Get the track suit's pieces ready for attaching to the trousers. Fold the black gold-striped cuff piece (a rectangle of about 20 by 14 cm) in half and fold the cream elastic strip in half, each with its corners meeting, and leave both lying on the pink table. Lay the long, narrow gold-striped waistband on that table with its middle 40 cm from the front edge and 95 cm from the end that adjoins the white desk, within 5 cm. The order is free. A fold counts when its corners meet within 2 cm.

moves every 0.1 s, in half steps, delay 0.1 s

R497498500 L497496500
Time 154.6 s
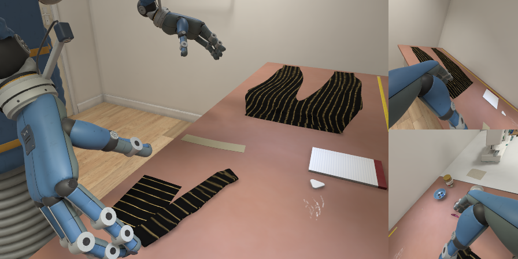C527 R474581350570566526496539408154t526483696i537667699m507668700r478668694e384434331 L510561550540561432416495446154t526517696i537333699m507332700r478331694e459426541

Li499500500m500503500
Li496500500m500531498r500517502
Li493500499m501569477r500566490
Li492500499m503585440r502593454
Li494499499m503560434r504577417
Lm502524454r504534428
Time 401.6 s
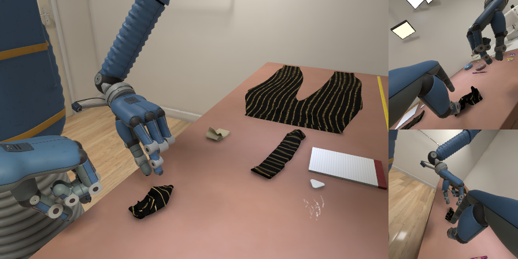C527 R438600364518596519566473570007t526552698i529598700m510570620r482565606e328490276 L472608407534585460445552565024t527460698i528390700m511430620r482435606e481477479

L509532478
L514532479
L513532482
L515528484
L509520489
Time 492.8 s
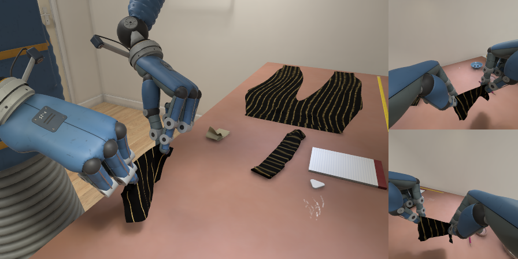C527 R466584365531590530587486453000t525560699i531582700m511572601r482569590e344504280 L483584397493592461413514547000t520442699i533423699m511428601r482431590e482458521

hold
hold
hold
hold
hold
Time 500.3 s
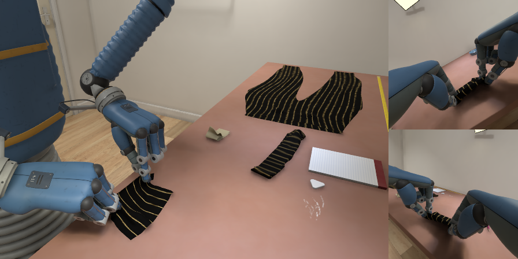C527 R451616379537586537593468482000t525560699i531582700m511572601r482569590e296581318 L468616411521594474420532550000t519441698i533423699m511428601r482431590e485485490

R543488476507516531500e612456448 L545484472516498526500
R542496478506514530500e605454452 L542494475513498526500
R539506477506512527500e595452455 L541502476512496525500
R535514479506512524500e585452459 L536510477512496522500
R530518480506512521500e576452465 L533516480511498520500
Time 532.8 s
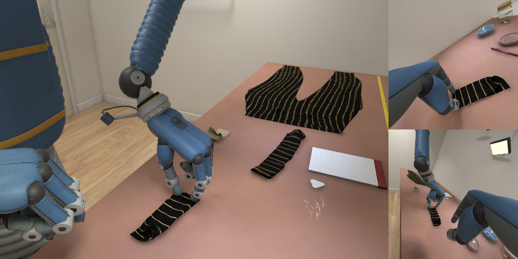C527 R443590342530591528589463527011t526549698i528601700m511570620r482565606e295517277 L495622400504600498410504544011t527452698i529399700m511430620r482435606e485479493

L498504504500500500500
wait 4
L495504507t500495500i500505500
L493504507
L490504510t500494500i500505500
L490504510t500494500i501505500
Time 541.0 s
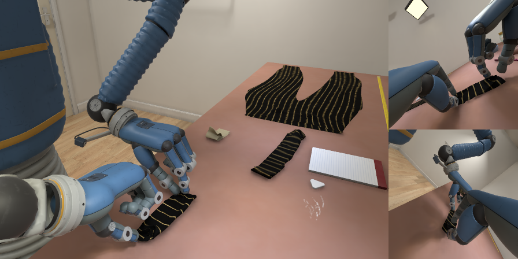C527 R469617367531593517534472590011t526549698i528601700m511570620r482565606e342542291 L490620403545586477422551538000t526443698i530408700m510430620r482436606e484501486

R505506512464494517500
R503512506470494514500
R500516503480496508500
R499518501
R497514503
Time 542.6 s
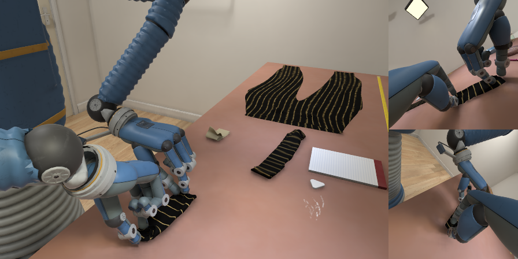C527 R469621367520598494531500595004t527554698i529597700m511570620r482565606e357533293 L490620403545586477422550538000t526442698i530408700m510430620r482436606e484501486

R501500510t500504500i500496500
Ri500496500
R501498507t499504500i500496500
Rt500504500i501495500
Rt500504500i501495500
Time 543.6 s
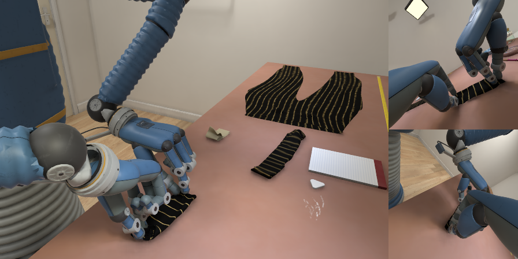C527 R470621369520598494531500595000t527563699i531586701m511570620r482565606e358534294 L490620403545586477422550538000t526442698i530408700m510430620r482436606e484501486

Rt501508497i501491497m500500498r500500498
Rt501513496i502486496m500499495r500500495
Rt501516495i502484495m500499495 Lt499510502
Rm500500495r500500495
Rm500500495r500500495
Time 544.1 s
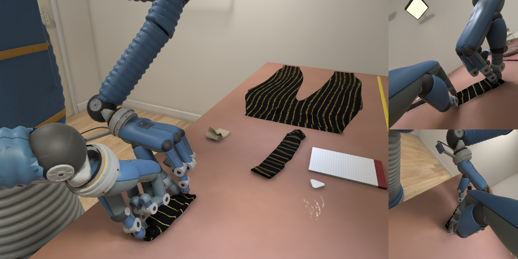C527 R470621369520598494531500595000t525563699i531583700m511569615r482565602e358534294 L490620403545586477422550538000t527442698i530408700m510430620r482436606e484501486

Rm500500495
Rt503516495m500500495r500501496
Rm500500495r500501496
R497496503501500499500m500500495r500501496
R494492500506502497500m500500495r500501496
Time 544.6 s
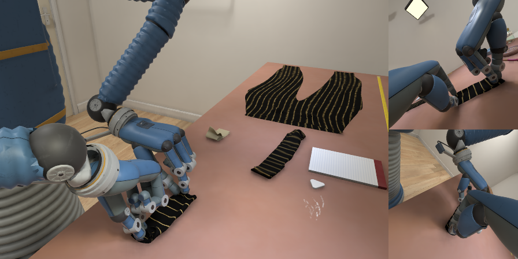C527 R470622369520598494531500595000t525563699i531582700m511570606r482566594e358534294 L490621403545586477422550538000t527442698i530408700m510430620r482436606e484501486

R492488497514504495500m500501496r500502497 Lt499510502
R485484492523510490500m500502498
R481484491530516483500m500502499r499502498
R475488488533522477500e397550481
R472494490535524476500e387558484
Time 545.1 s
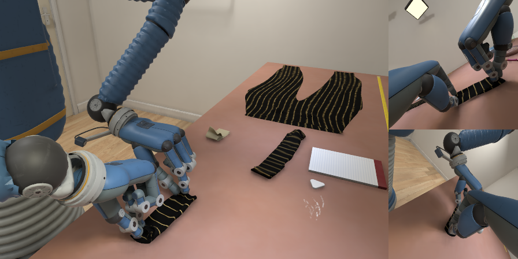C527 R468620369525597504535487593000t525563699i531582700m511572602r481569590e351536292 L490621403545586477422550538000t527442698i530408700m510430620r482436606e484501486

R472496490535524476500e387562493
R473496492532524476500
R479496492526520481500
R483498494519516485500 Lt499509502
hold
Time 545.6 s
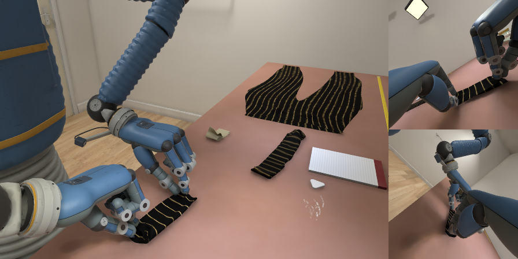C527 R464618368541590518545463581000t525562699i531582700m511572601r481569590e330545289 L490621403545586477422551538000t526442698i530408700m510430620r482436606e484501486

hold
hold
hold
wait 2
R497496503501504499500
R496496504504508496500
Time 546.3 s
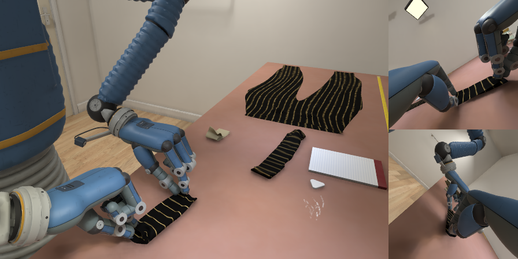C527 R464619367544588520546459579000t525562699i531582700m511572601r481569590e325547289 L490621403545586477422550538000t526442698i530408700m510430620r482436606e484501486

R491498505509518492500
R490498507513526488500 Lt500509502
R487500507516532485500
R484500509518536481500
R486500508518538481500
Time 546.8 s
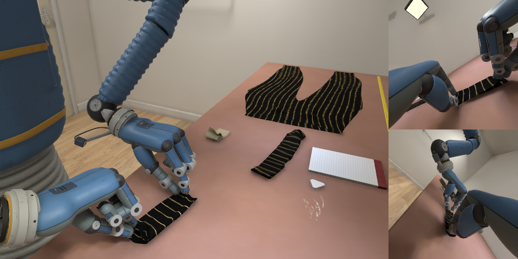C527 R463618368550585520552453571000t525562699i531582700m511572601r481569590e320549289 L490621403545586477422550538000t526442698i530408700m510430620r482436606e484501486

R485498511519538479500
R485498511518536481500t503517495e479504501
R487498512518534484500e484514506
R488498514515528486500e491516508 Lt500508502
R491498508510520490500e495516510
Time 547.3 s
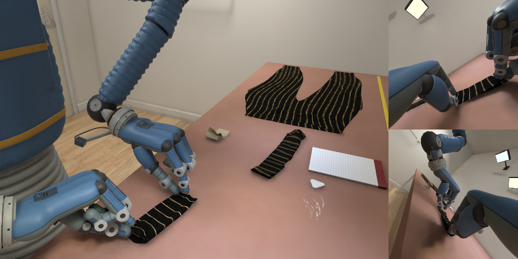C527 R461618368564575516560438550000t525562699i531582700m511572601r481569590e312549289 L490621403545586477422550538000t527442698i530408700m510430620r482436606e484501486

R494498505505512493500
hold
R498496504501502499500
hold
hold
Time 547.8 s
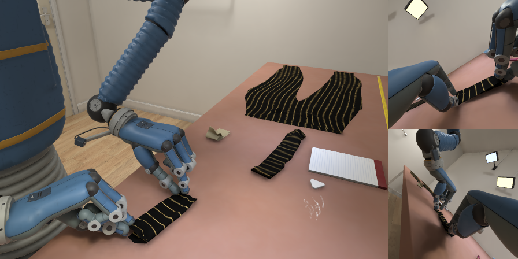C527 R461618369569572513562433542000t525562699i531582700m511572601r481569590e311551290 L490621403545586477422550538000t527442698i530408700m510430620r482436606e484501486

hold
R501498499504498496500e500510506
R502502496507498493500e498516510
R502506493510496490500
R497508497510496490500
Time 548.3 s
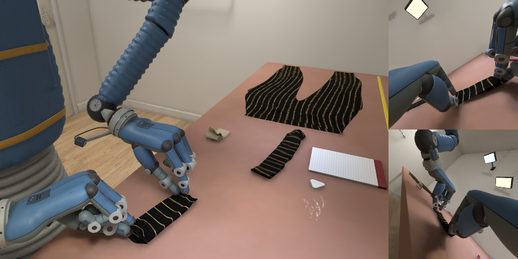C527 R461618368570570515560431540000t525562699i531582700m511572601r481569590e310552290 L490621403545586477422550538000t527442698i530408700m510430620r482436606e484501486

R499506499509496492500
hold
Ri502487496
R498498504
hold
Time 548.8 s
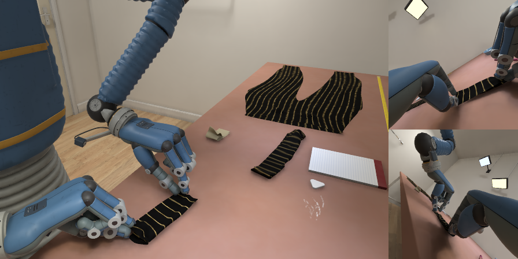C527 R461620368572566520556427538000t525562699i531582700m511572601r481569590e311552291 L490621403545586477422550538000t527442698i530408700m510430620r482436606e484501486

hold
R499494501t503516495
R496492501t502509497i501494498m500499504r501499504
R496490501t502496498i499508500m500499509r501496510
R494488500t502488499i498516501m500498515r500498511
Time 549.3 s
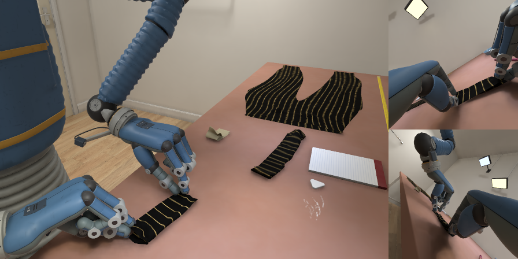C527 R461619368572566520557427538000t525563699i531583700m511571604r481568592e311552291 L490621403545586477422550538000t527442698i530408700m510430620r482436606e484501486

R494490500t502486500i498519500m500498513r500499509
R493490498m500500504r500499508
R486488494t500496500i499505499m499501503
R478488488
R470486482i500499500
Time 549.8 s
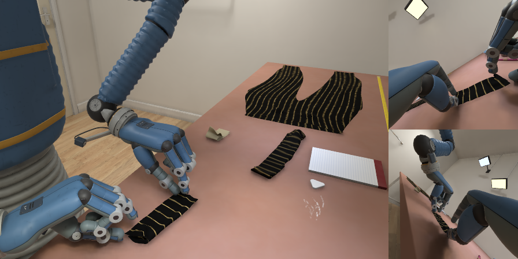C527 R460618367572566520557427538011t527549698i529602700m511570617r482565606e310551290 L490621403545586477422550538000t527442698i530408700m510430620r482436606e484501486

R465484480m500500501 Lt499509503
R465474480497500506500
R467466479497498511500e468466483
R471460481494496517500
R474456483494496520500e474458481
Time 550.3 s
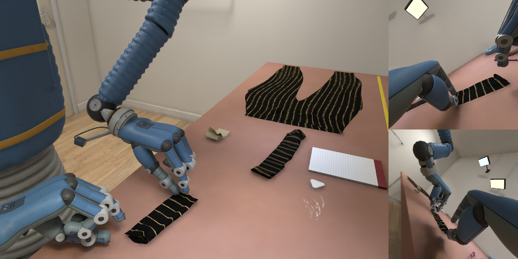C527 R453614363570568519559429539011t527549698i529601700m511570619r482565607e304546287 L490620403545586477422550538000t526441699i530408700m510430620r482436606e484501486

R476454486494494520500e487444474
R478452488494494520500e501430469 Lt500510501
R478452491494494520500e514416465
R479454492494494517500e524412467
R485464495495496513500e521432475
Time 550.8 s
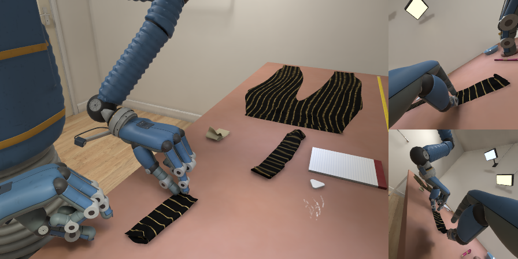C527 R448608359560578518566439543011t527549698i529601700m511570619r482565607e301534282 L490621403545586477422550538000t526442698i530408700m510430620r482436606e484501486

Re515460486
hold
hold
R498496504
hold
hold
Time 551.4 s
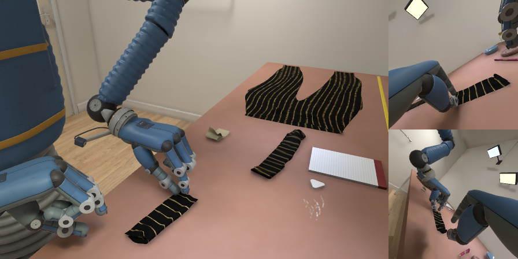C527 R446604358557580517568442545011t527549698i529601700m511570619r482565607e303525279 L490621403545586477422550538000t526442698i530408700m510430620r482436606e484501486

hold
L500490503t500518502i499492500
L501478504t500529502i498483500
L507468513501506501500t499537501i497482499
L510468526501514501500t499532500i498487500
L518472549503526500500t499523499
L526476569503536500500t499512499
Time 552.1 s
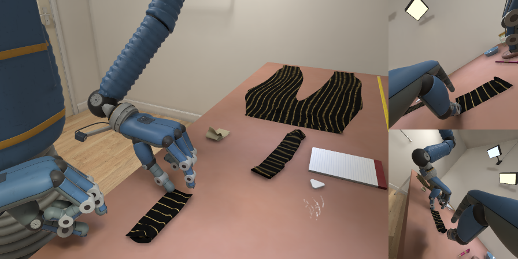C527 R447604358557580518568442545011t527549698i529601700m511570619r482565607e303525279 L491617404544587476423550540035t527471698i528390700m510430620r482436606e485497488

L531476583503544500500t499503500e515414622
L533476592504550502500t500488501
L533476597506552503500t500483501
L532476599506552503500t501485500
L533476600506552503500
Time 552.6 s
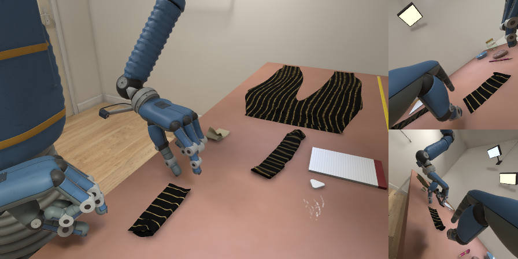C527 R447604358557580518568442545011t527549698i529601700m511570619r482565607e303525279 L496613417537587467437549560037t526472699i528388700m510430620r482436606e487482508

L534476599506552503500t500496500
L534478599506552503500t500498500
L534478599506550503500e470446609
L536480600506550503500e475444561
L537480602508550503500e481440506
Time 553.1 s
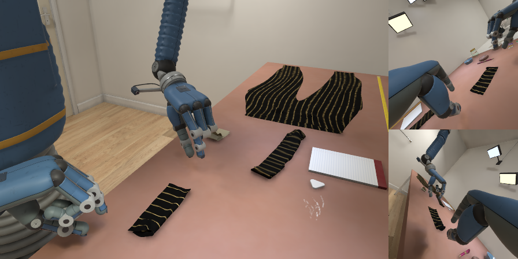C527 R447604358557580518568442545011t527549698i529601700m511570619r482565607e302525279 L501609431525588460459547578029t526463698i528388700m510430620r482436606e483468534

L537480599508550503500e488442475
L537480596510552502500
L537480596510552502500
L536480595510552502500
L536480595508552503500
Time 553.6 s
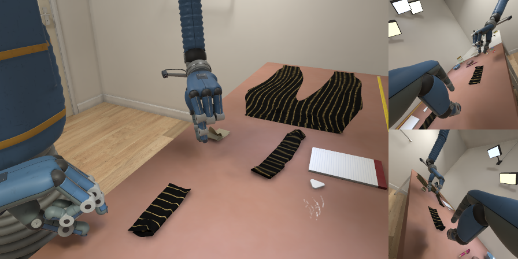C527 R447604359557580517568442545011t527549698i529601700m511570619r482565607e303525279 L507605450509589456490545589029t526463698i528388700m510430620r482436606e480459534

L533478592508552503500
L533478592508552503500
L533478589510552502500
L532482585510552502500
L531486580510552502500e520558460
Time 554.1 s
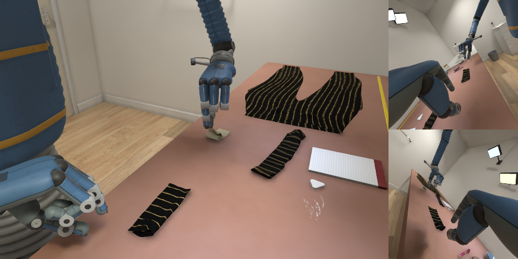C527 R447604359557581517568442545011t527549698i529601700m511570619r482565607e303525279 L513602466495591458517542589029t526463698i528388700m510430620r482436606e482460526

L528494575511548500500
L524504567513544499500
L522524559519540494500
L519542547523534490500i500499500
L514548536522528488500
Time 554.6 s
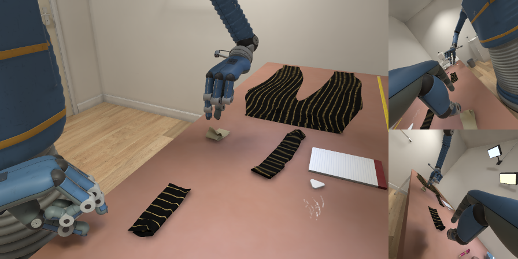C527 R447604359557581517568442545011t527549698i529601700m511570619r482565607e303525279 L518601482482593468547537580029t526463698i528388700m510430620r482436606e485469520

L510544523519520488500
L505528514513514491500
L501514507
hold
hold
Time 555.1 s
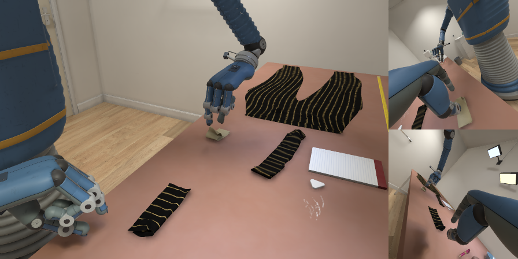C527 R447604359557581517568442545011t527549698i529601700m511570619r482565607e303525279 L521609487484597480559525576029t526463698i528387700m510430620r482436606e486475513

hold
hold
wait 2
L494494497
hold
hold
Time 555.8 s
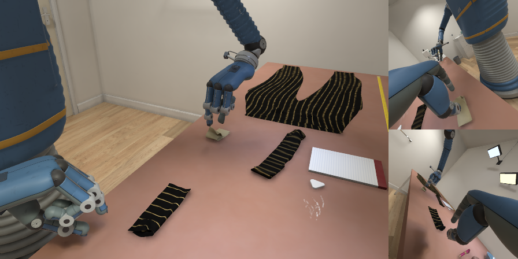C527 R447604359557580517568442545011t527549698i529601700m511570619r482565607e302525279 L521610488485597481560524576029t526463698i528387700m510430620r482436606e486474513

hold
hold
L494506497501500499500t500503500i500497500
L492516494503500497500t500508500i499492500
L489526491504500496500
L490530490506500495500e503520486
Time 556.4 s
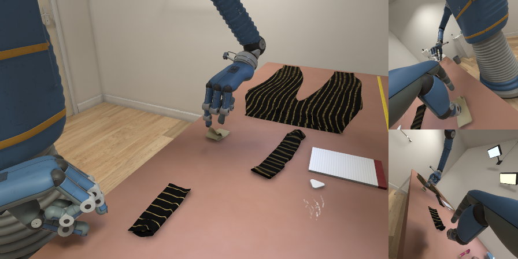C527 R447604359557581517568442545011t527549698i529601700m511570619r482565607e303525279 L520611487485597482560523576037t526468698i528382700m510430620r482436606e486474512

L490530490509500492500
L492530491513500491500
L492526494515500489500
L493524495515500489500
hold
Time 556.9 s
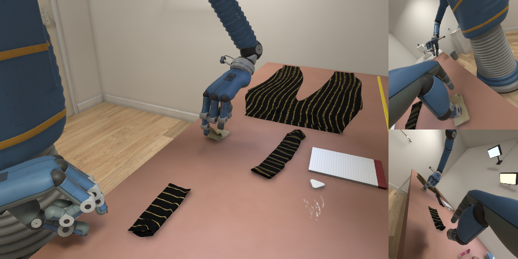C527 R447604359557581517568442545011t527549698i529601700m511570619r482565607e303525279 L519617486490599489561515578040t526471698i527379700m510430620r482436606e486474508

L496508498506500495500
hold
hold
hold
hold
L497498500
